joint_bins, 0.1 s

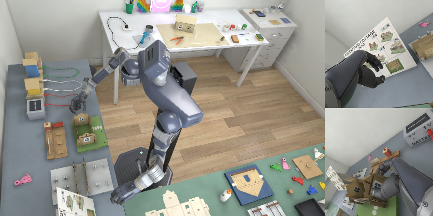R joints 100 74 -134 78 6 57 135, 373 -332 854, 14 98 -17, 98 -16 -14, 46, tips 15 17 124, 24 77 125, 6 77 125, -10 40 66, -21 40 60. L joints 23 1 28 132 40 -89 -35, 380 340 931, 34 0 -94, -94 0 -34, 18, tips 15 -30 125, 23 -63 125, 6 -63 126, -9 -40 65, -22 -39 60. Torso joints 549. Base. Camera 587 752 2147, -43 -52 -74, -86 47 17

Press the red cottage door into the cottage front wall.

132 127 131 133 129 123 123 134 128 128 128 128 128 128 128 128 128 128 128 128 128 128 128 128 128 128 128 128 128 128 50 128 128 128 128 128 128 128 128 128 128 128 128 128 128 128 128 128 128 128
